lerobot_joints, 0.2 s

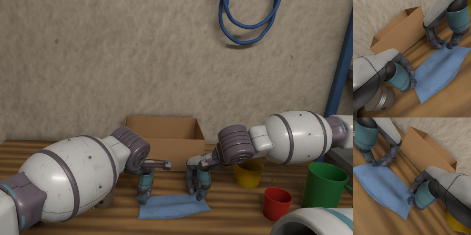R joints 128 10 -96 107 -124 75 -101, 648 247 900, 0 0 -100, 91 41 0, 13, tips 22 44 151, 30 76 153, 6 78 153. L joints -31 92 63 125 71 -55 33, 625 416 900, -1 -1 -100, -99 17 1, 12, tips 23 -45 151, 29 -76 153, 6 -79 154. Torso joints 330. Camera -117 417 1447, 93 -11 -35, -9 -99 7
{"right_j1.pos": 127.9, "right_j2.pos": 10.0, "right_j3.pos": -95.5, "right_j4.pos": 107.0, "right_j5.pos": -124.0, "right_j6.pos": 75.1, "right_j7.pos": -100.8, "right_grip.pos": 11, "right_thumb_x.pos": 22.5, "right_thumb_y.pos": 43.7, "right_thumb_z.pos": 151.3, "right_index_x.pos": 30.2, "right_index_y.pos": 76.5, "right_index_z.pos": 153.5, "right_middle_x.pos": 6.0, "right_middle_y.pos": 78.0, "right_middle_z.pos": 153.2, "left_j1.pos": -31.3, "left_j2.pos": 91.7, "left_j3.pos": 63.0, "left_j4.pos": 124.5, "left_j5.pos": 71.0, "left_j6.pos": -55.5, "left_j7.pos": 32.5, "left_grip.pos": 10, "left_thumb_x.pos": 22.5, "left_thumb_y.pos": -45.0, "left_thumb_z.pos": 151.2, "left_index_x.pos": 29.3, "left_index_y.pos": -76.2, "left_index_z.pos": 153.4, "left_middle_x.pos": 5.6, "left_middle_y.pos": -79.2, "left_middle_z.pos": 153.5, "t1.pos": 330.0}

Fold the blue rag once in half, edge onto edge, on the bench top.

{"right_j1.pos": 127.8, "right_j2.pos": 10.1, "right_j3.pos": -95.6, "right_j4.pos": 107.3, "right_j5.pos": -124.0, "right_j6.pos": 75.2, "right_j7.pos": -100.6, "right_grip.pos": 0, "right_thumb_x.pos": 22.6, "right_thumb_y.pos": 45.9, "right_thumb_z.pos": 150.6, "right_index_x.pos": 30.1, "right_index_y.pos": 73.2, "right_index_z.pos": 152.9, "right_middle_x.pos": 6.0, "right_middle_y.pos": 76.3, "right_middle_z.pos": 153.2, "left_j1.pos": -31.3, "left_j2.pos": 91.5, "left_j3.pos": 62.8, "left_j4.pos": 124.6, "left_j5.pos": 71.0, "left_j6.pos": -55.5, "left_j7.pos": 32.4, "left_grip.pos": 8, "left_thumb_x.pos": 22.5, "left_thumb_y.pos": -46.5, "left_thumb_z.pos": 151.1, "left_index_x.pos": 29.3, "left_index_y.pos": -74.5, "left_index_z.pos": 153.4, "left_middle_x.pos": 5.7, "left_middle_y.pos": -76.5, "left_middle_z.pos": 153.5, "t1.pos": 329.8}
